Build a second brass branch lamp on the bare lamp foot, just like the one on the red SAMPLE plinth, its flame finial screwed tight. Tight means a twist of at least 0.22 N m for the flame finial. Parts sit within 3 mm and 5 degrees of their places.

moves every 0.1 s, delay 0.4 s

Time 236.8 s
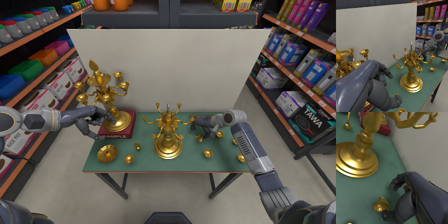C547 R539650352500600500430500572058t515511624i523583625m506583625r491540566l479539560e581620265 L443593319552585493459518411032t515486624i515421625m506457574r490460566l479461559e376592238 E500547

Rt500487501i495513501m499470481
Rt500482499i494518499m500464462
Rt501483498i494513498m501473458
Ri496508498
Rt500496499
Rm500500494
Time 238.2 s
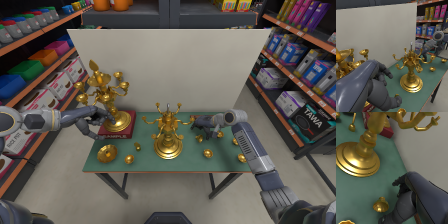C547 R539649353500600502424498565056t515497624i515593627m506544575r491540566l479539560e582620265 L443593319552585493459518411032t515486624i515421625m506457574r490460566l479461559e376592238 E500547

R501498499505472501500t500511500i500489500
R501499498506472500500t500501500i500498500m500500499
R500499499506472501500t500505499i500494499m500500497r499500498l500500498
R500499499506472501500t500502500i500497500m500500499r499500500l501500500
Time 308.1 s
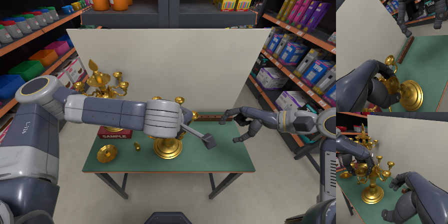C547 R549593316447585495462482591056t515512624i524582625m507583626r490541566l479539560e598612245 L507598320493599511448506415031t516477624i524430626m506431626r490460565l478461558e421553314 E500547

L499506499
L499506499
L499506499
hold
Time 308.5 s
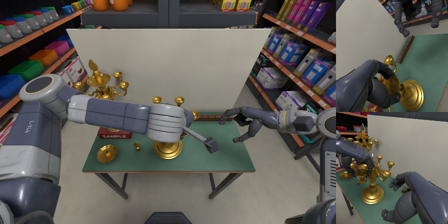C547 R549593316447585495462482591056t515512624i524582625m507583626r490541566l479539560e598612245 L507599319491599512448506415031t516477624i524430626m506431626r490460565l478461558e423553315 E500547

hold
hold
L499501498
L500502498
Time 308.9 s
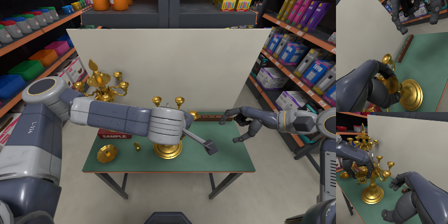C547 R549593316447585495462482591056t515512624i524582625m507583626r490541566l479539560e598612245 L507602319491599512448506415031t516476624i524430626m506431626r490460565l478461558e423555315 E500547

L500501498
hold
hold
hold
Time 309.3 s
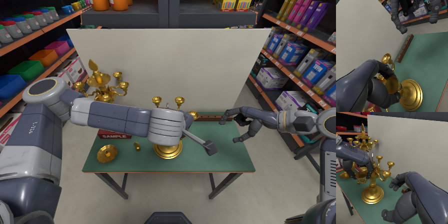C547 R549593316447585495462482591056t515512624i524582625m507583626r490541566l479539560e598612245 L507602319491599512448506415031t516476624i524430626m506431626r490460565l478461558e423555315 E500547

hold
Lt500499500
Lt500501500i500499500m500499500
Lt500503500i500497500m500497500
Lt500504500i500496500m500496500
Lt500507500i500493500m500492500
Lt500510500i500490500m500489500r500500501l500500501
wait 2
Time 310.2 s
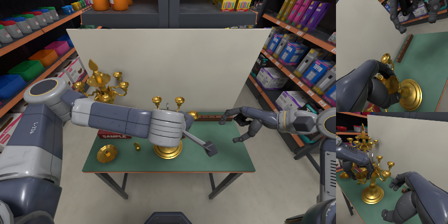C547 R549593316447585495462482591056t515512624i524582625m507583626r490541566l479539560e598612245 L508602319491599512448506415033t515477624i524429626m506430626r490460565l478461558e423555315 E500547

hold
hold
hold
hold
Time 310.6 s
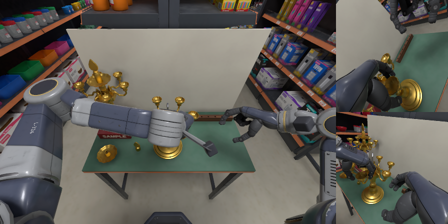C547 R549593316447585495462482591056t515512624i524582625m507583626r490541566l479539560e598612245 L508602319491599512448506415053t515487624i524419626m506419626r490460565l478461559e423555315 E500547

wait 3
L499498499
L499491499e501492499
L499483499
L497478499
L493477500499501500500
L484481503496502499500
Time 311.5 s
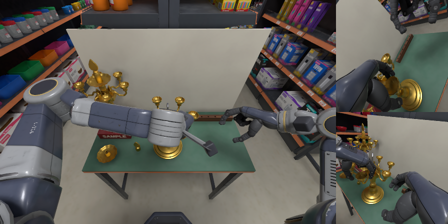C547 R549593316447585495462482591056t515512624i524582625m507583626r490541566l479539560e598612245 L508602319491599512448506415056t515489624i524418626m506417626r490460565l478461559e423555315 E500547

L474486506494502498500
L460493508492503498500e450509479
L448498508490504498500
R499499499500500500500 L441502506490504497500
